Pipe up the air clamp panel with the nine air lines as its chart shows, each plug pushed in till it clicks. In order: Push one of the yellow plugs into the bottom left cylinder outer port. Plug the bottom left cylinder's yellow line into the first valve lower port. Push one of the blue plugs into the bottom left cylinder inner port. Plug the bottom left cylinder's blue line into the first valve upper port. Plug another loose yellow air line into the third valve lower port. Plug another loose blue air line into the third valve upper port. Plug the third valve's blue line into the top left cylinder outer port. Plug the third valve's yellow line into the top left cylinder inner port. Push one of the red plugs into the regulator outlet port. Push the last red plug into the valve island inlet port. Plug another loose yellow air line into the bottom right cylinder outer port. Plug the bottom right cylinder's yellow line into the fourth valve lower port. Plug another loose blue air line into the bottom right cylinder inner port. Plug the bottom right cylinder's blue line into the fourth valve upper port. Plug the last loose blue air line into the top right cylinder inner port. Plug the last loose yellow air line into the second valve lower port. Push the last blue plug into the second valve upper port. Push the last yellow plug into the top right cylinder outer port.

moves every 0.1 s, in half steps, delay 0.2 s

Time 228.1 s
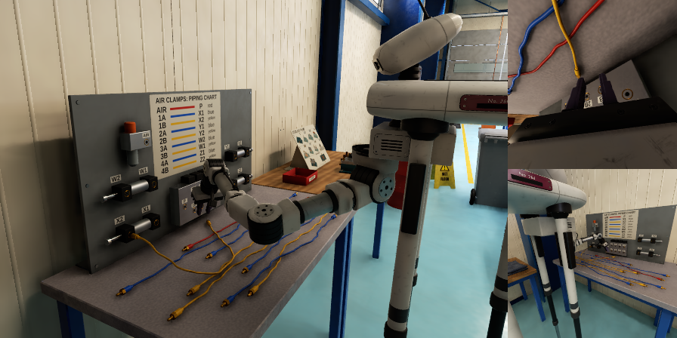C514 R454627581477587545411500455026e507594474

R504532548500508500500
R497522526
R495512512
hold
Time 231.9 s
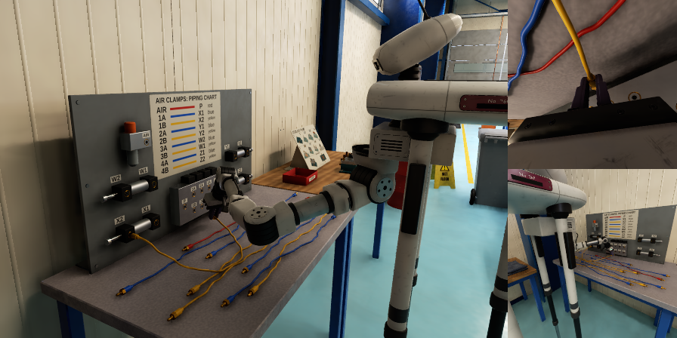C514 R460630586469586540421500439013e505595479

R456486460498452500500
R452532492500464500500
R464548510500480500500
R478534509
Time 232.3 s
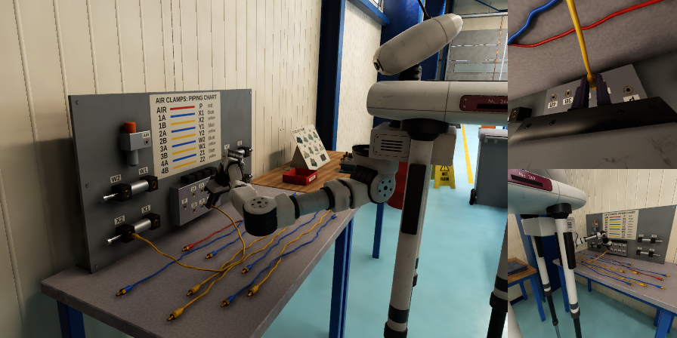C514 R455621577458587526447500415013e504591479

R490514504e498500508
R496504502500500500500e498494502
hold
hold
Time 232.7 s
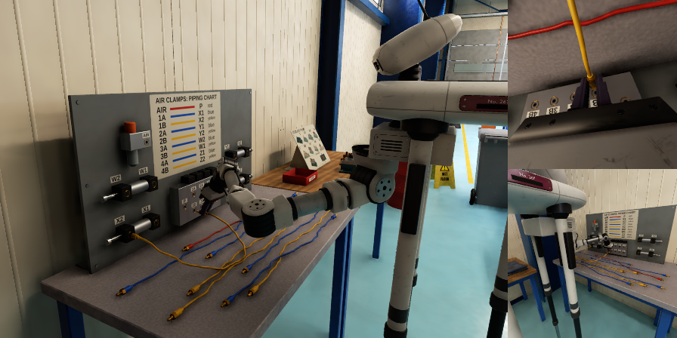C514 R450627579456587524452500412013e504592481

hold
R500498500504500506500
R500498502506500510500
R496498506506500510500
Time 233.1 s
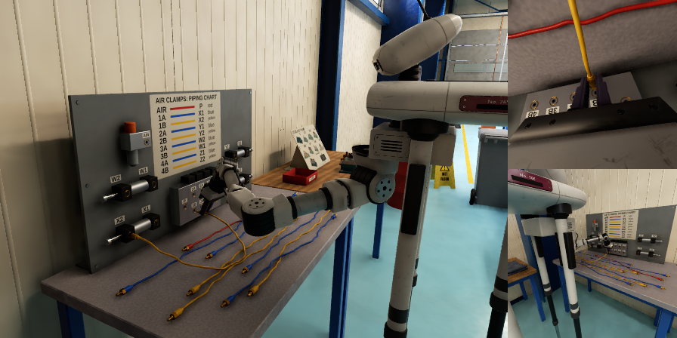C514 R450627579456587524452500412013e504593481

R488498509504500508500
R481498513
R479500513
R479500511
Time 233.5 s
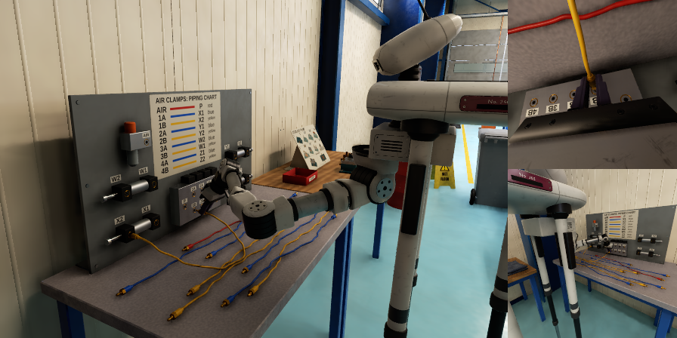C514 R448627580451583527452500412013e504594481

R479500511502500502500
R477498511504500504500
R479498511504500506500
R475500513
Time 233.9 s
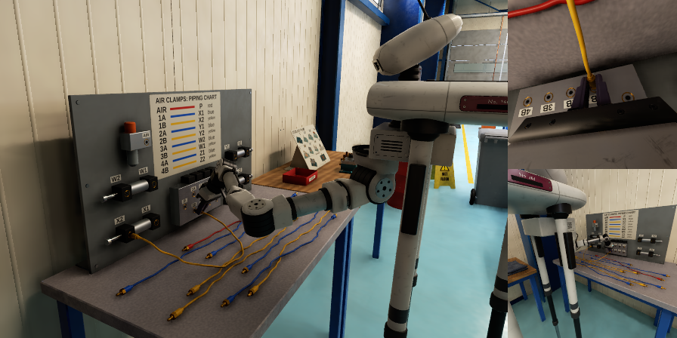C514 R445627582451583526452500412013e504594484

R475500513
R475500513
hold
hold
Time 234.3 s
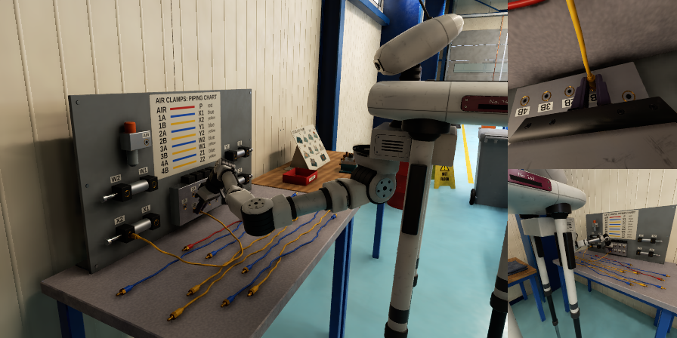C514 R444627583451583526452499412013e503594485

R490500506e502500492
R496500502e505500484
R500500500
R504500498
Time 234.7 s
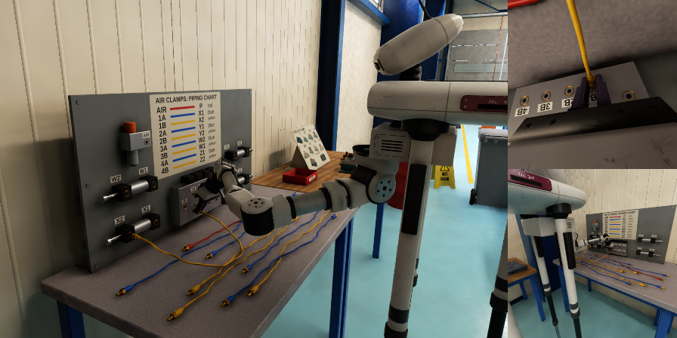C514 R444627583450582527452500412013e503593484

hold
hold
R500498500
hold
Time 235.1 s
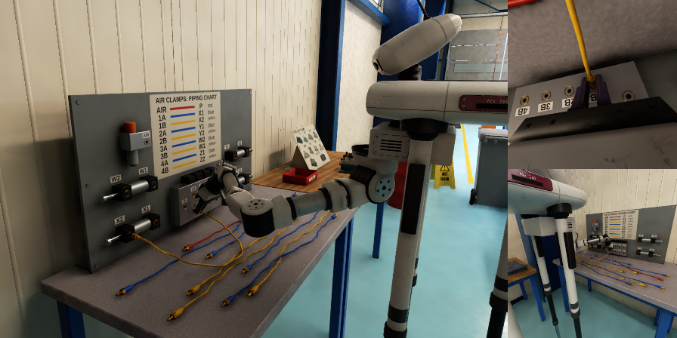C514 R444627583449581527452500412013e504594483

hold
hold
R502500498500500500512
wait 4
R500500500
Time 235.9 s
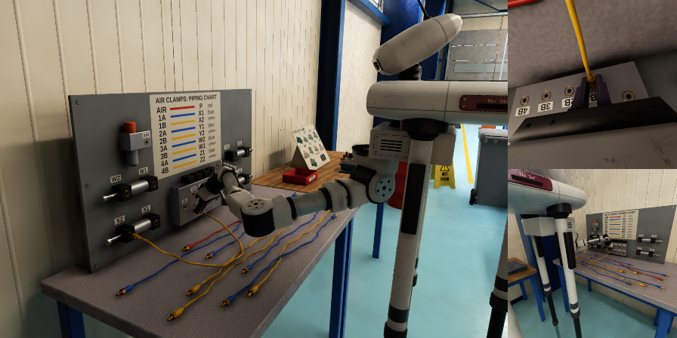C514 R444627583449582527452500412023e504594483

hold
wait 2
R508492494
R517484489502500502500
R527472481502492502500
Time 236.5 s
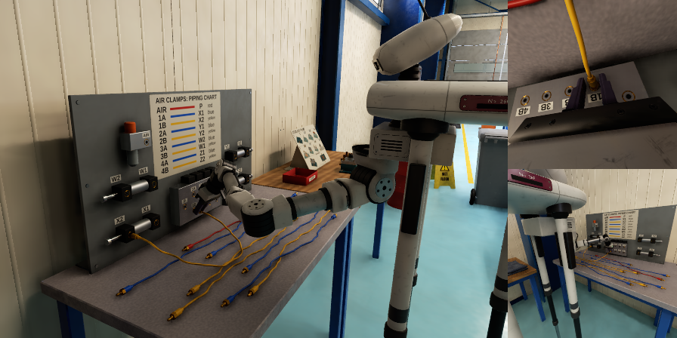C514 R445626582449582527452500412025e504594483

R533466471500482500500
R538466460498468498500e501482486
R540474448498456496500e501484488
R537488438498448496500e503494488
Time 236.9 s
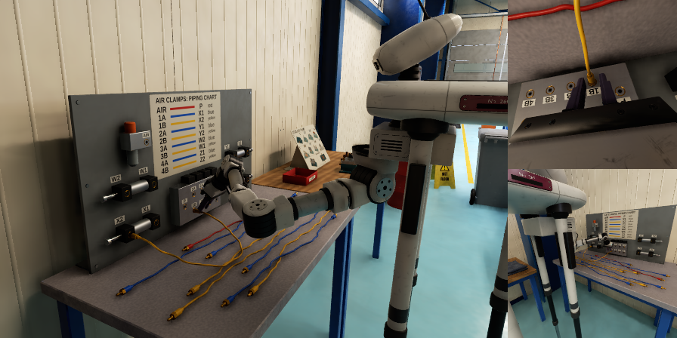C514 R452620575445582519467500406025e505592479

R533500431498446498500e505504488
R529508429498446498500e504506490
R529510429500446496500e503490488
R527512429500446496500e501468480
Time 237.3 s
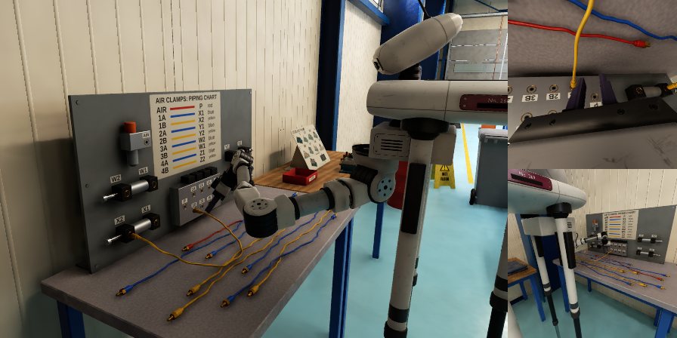C514 R459620561444583498504500400025e505592476

R525512427500446496500e501450476
R525512427500446496500e501444480
R525512427500446496500e503444480
R525512427500446496500e507452476
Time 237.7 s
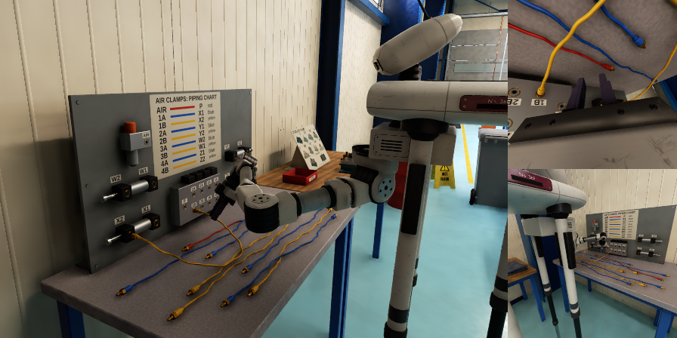C514 R464622549449584481536501407025e506583472

R523514427502446498500e509450476
R515520429502448498500
R507528434502450498500
R496530446502458496500
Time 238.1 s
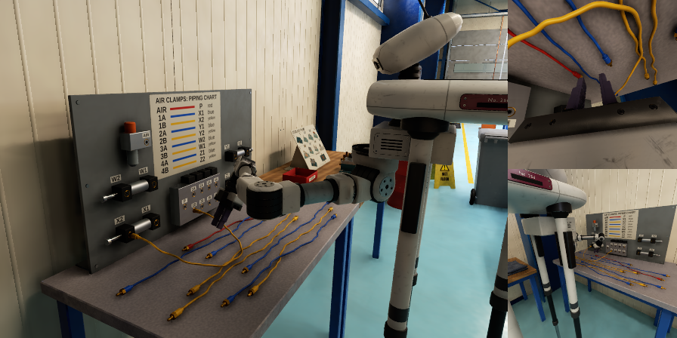C514 R468625534461585465568501427025e508575466

R492530456500468498500e504422496
R491524470500482500500e502400502
R491512478e504438500
R496514490e504494494
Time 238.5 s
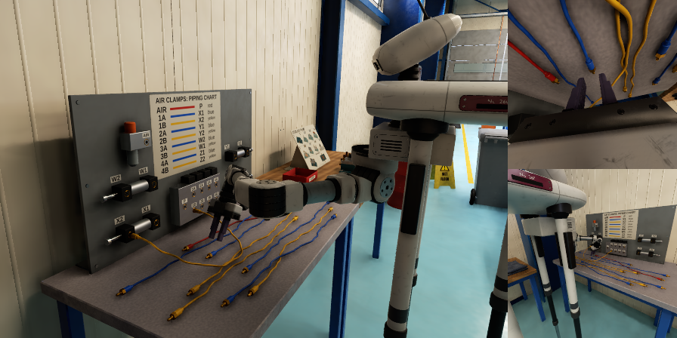C514 R467631524471586457583500445025e509566465

hold
hold
R500498502
hold
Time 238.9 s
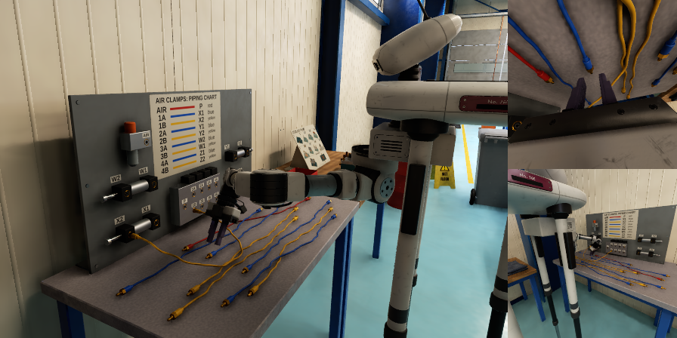C514 R467633523472586458583500445025e510565464

hold
hold
R500506502500500498500
R498514502500498498500
R496526504500496498500
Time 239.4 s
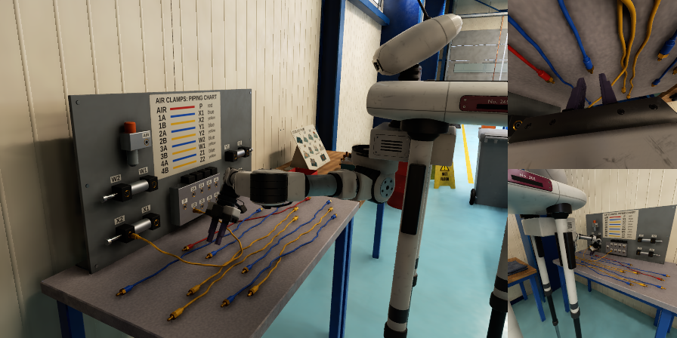C514 R466633524472586458583500445025e509566464

R496536504500496500500
R496538502500496500500
R498532500
R500522500
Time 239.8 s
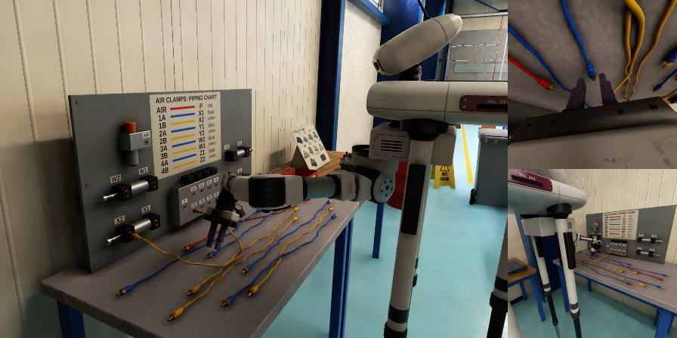C514 R466640524474586457585499447025e508570466

R500514500
R500508500
hold
hold
